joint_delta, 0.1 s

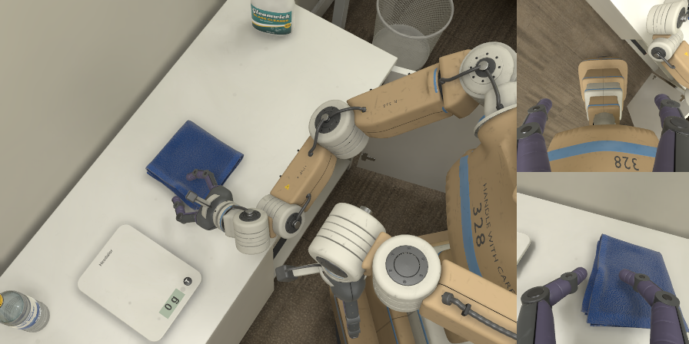R joints 56 12 -78 61 45 -92 137, 594 -320 793, 51 -66 -54, -67 -71 23, 40, tips 0 -28 146, 0 28 146. L joints 157 -18 -143 67 4 85 -45, 362 -7 1111, -7 0 -100, 0 -100 0, 126, tips 0 75 146, 0 -74 147. Torso joints 412. Camera 490 146 1996, -5 -37 -93, -98 20 -3

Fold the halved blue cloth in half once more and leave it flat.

R497596445655515464540480t500511500i500489500 L500500500501500499500500
